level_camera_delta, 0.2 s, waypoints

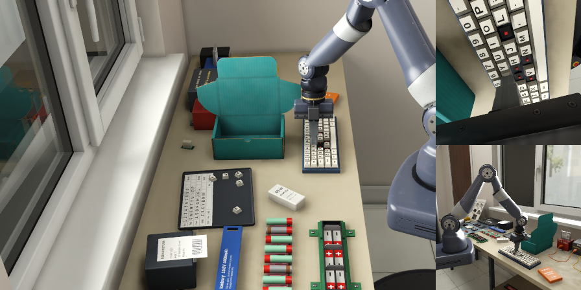R 196 1016 1554, -2 98 -21, 99 0 -13, 0. Base. Camera 1057, -5 54 84, 100 9 0

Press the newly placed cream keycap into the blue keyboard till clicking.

R500510499500500500501 B500500500
